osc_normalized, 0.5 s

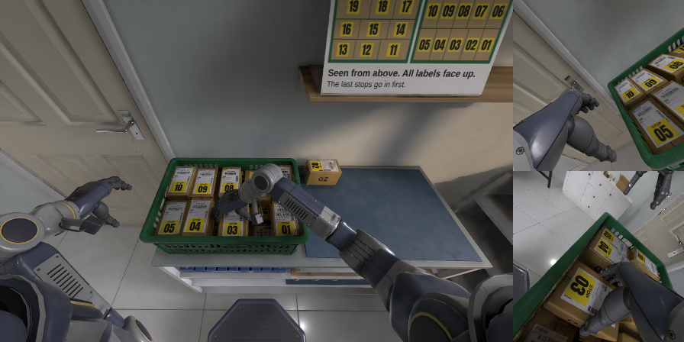R 410 82 134, -1 -2 -100, 1 100 -2, 96, tips 15 -11 123, 21 101 125, 4 100 125, -12 100 122, -28 98 106. L 382 383 277, 25 -1 -97, -97 -1 -25, 90, tips 15 6 125, 21 -99 125, 4 -99 125, -13 -99 121, -28 -100 105. Base. Head 0 50. Camera 110 1 749, 64 0 -77, 0 -100 0

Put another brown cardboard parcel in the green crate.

[-0.001, -0.002, -0.009, 0.000, 0.000, 0.000, -1.00, 0.005, -0.168, -0.030, -0.001, 0.088, -0.019, 0.001, 0.066, -0.004, 0.001, 0.041, -0.002, -0.004, 0.011, -0.007, 0.000, 0.000, 0.000, 0.000, 0.000, 0.000, -0.88, 0.000, 0.000, 0.000, 0.000, 0.000, 0.000, 0.000, 0.000, 0.000, 0.000, 0.000, 0.000, 0.000, 0.000, 0.000, 0.000, 0.000, 0.000, 0.000, 0.000]
